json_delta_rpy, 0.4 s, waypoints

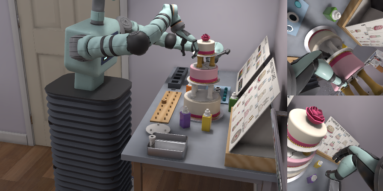R 511 -48 334, 0 0 -100, 96 -27 1, 37, tips 13 15 104, 18 64 105, 3 64 105. L 571 121 217, -12 -95 28, 0 29 96, 68, tips 12 -1 106, 17 -82 105, 3 -82 106. Base. Camera 838 -1638 813, -30 87 -39, 95 32 0

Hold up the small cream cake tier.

{"right": {"position": {"x": -0.7, "y": -0.4, "z": 0.4}, "grip": 0.45, "thumb": {"thumb_x": 0.1, "thumb_y": 0.0, "thumb_z": 0.0}}, "left": {"position": {"x": -0.8, "y": -0.2, "z": -1.0}, "rotation": {"roll": 0.4, "pitch": 0.1, "yaw": 0.0}, "grip": 0.66, "thumb": {"thumb_x": -0.1, "thumb_y": -22.8, "thumb_z": 0.1}, "index": {"index_x": -0.8, "index_y": 27.9, "index_z": -0.2}, "middle": {"middle_x": 0.7, "middle_y": 14.6, "middle_z": -0.2}}}
